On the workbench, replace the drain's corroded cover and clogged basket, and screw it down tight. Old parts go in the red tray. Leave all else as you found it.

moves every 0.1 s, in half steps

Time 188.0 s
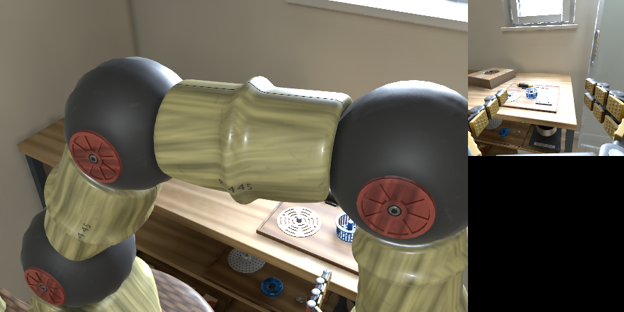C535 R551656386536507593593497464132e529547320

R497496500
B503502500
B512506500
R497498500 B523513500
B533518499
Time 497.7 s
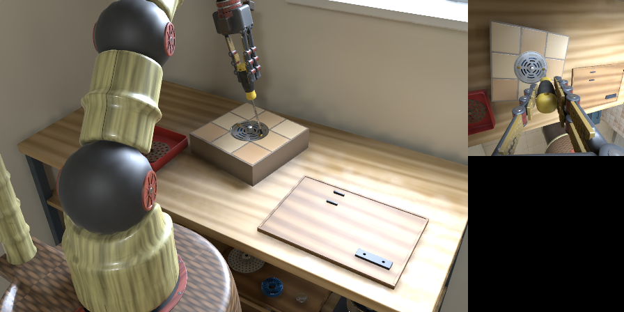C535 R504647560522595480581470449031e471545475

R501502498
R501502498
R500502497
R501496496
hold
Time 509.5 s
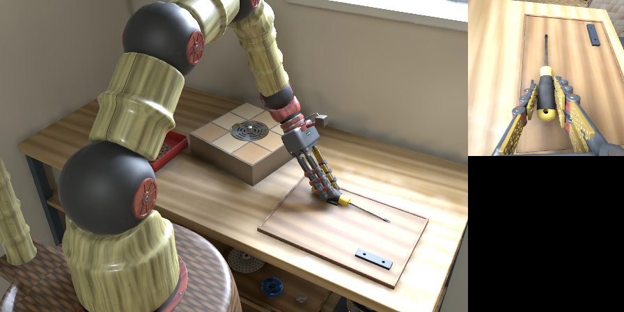C535 R555700500547576455446484417031e496564472

R501498498500500500500
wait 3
R500498497500500500515
hold
R500500497502498501500
hold
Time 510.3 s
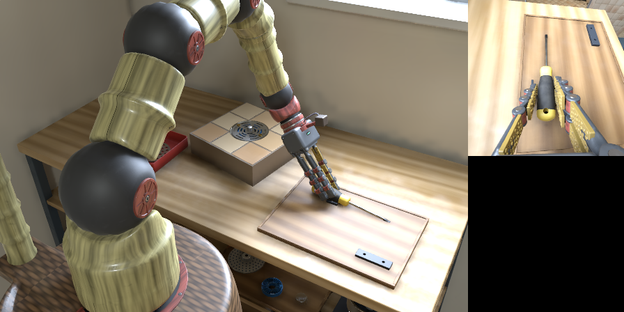C535 R555700500547575454446484417031e496564472

hold
hold
hold
hold
R498490496
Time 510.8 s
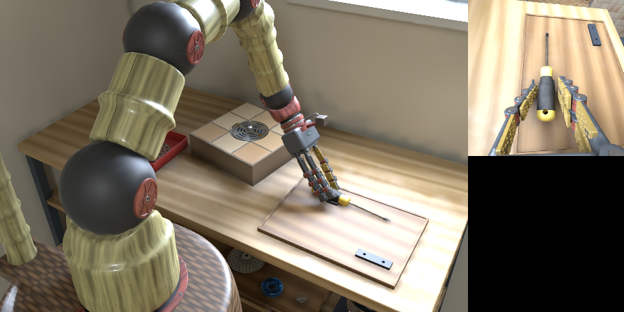C535 R555700500548576455447485417045e496563472

R498466496
R497442500500500500500
R490424507
R480420513
R475412521
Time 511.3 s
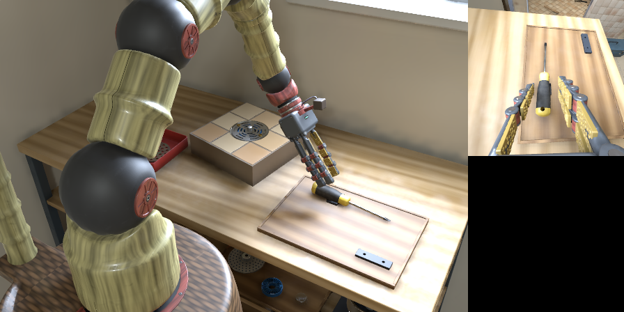C535 R552686502548576456447485417046e493553469

R472408524
R472404524
R475416521
R487452510
R497484500
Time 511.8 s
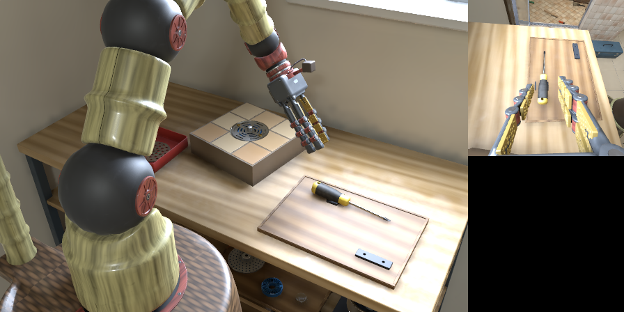C535 R546666508548576456447485417046e486542466

hold
hold
hold
hold
hold
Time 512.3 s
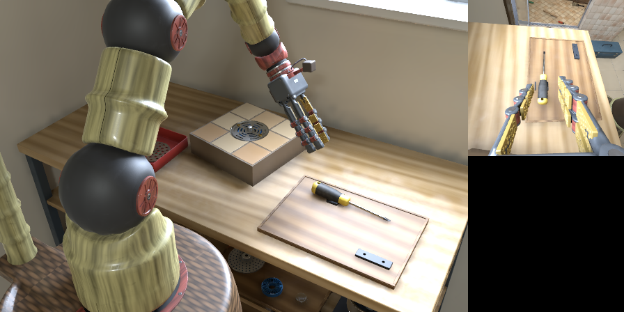C535 R546667508548576455447484417046e487542466

hold
hold
hold
hold
hold
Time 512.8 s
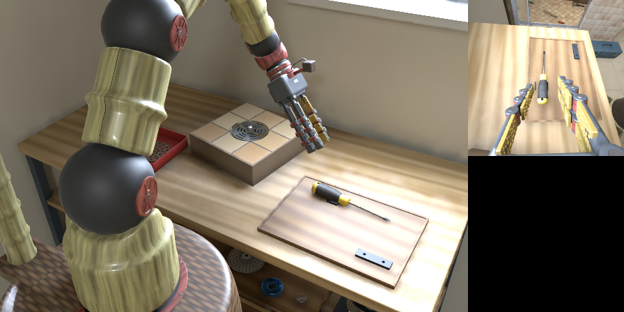C535 R546667508548576455447484417046e487542466

hold
hold
hold
hold
hold
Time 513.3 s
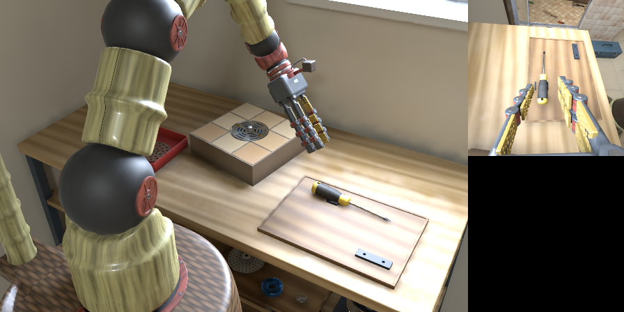C535 R546667508548576455447484417046e487542466

done
